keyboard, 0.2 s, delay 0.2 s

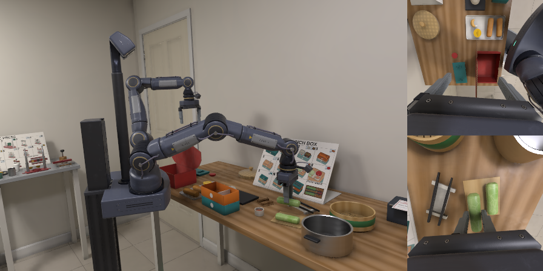R 335 475 1146, 0 100 0, -61 0 -79, 29. L -88 179 1686, 0 100 0, -83 0 -56, 110. Base. Camera 559, -1 16 99, 100 5 0

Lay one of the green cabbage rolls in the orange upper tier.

R> a36 r16 w22 e2 x1
